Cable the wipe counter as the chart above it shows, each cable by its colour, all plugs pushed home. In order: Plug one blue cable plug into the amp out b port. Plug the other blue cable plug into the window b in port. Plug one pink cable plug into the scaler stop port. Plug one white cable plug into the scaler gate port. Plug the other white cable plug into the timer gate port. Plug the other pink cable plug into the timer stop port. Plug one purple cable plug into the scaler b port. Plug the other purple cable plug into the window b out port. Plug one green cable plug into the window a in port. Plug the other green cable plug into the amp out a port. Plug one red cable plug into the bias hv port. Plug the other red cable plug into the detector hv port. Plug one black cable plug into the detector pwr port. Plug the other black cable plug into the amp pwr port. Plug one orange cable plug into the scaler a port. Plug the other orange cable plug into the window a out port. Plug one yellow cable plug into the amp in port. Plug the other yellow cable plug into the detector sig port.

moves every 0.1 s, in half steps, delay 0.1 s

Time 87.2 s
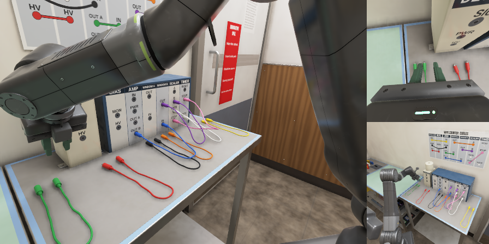C521 R421562352463587534568500574028e523473308

R498502492
R500500496500500500500
hold
hold
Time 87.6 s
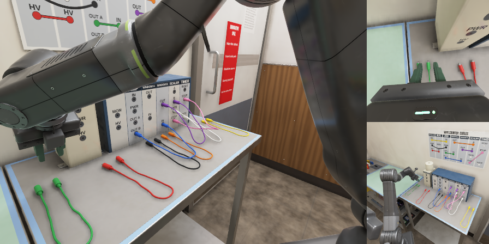C521 R419563349463587534568500574028e521474308

hold
R502498499
R502502499
R502522499500502500500
R502544499
R502564499
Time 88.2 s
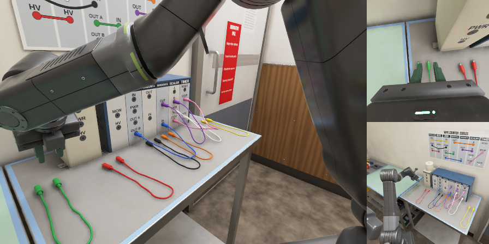C521 R419565349464587534568500573028e520475308

R502574499501502502500
R502568499
R504550498
R504526500
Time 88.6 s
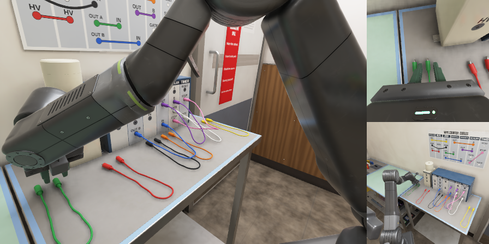C521 R419581349464587535569500572028e515480308

R502510499
R502500499
R502500499500500500472
hold
hold
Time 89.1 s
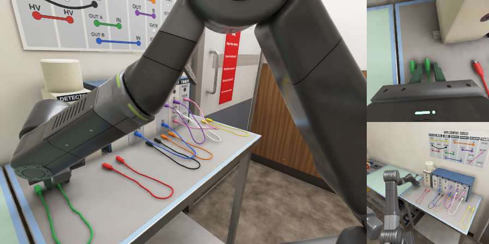C521 R419584349464586535569500572028e513482308

hold
hold
hold
hold
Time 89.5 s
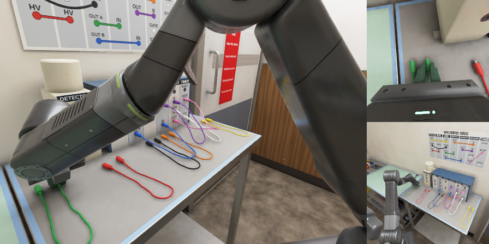C521 R419584349464586535569500572012e513482308

hold
R504474498
R510448497
R525422492
R539410488
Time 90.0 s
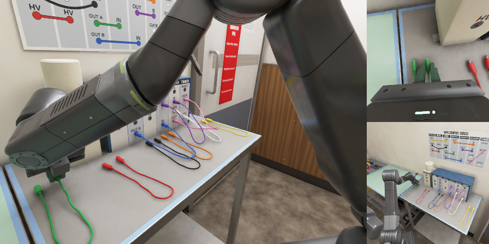C521 R421577349464586535569500572012e516479308

R547404486500498500500
R550406489
R556410497
R561414506
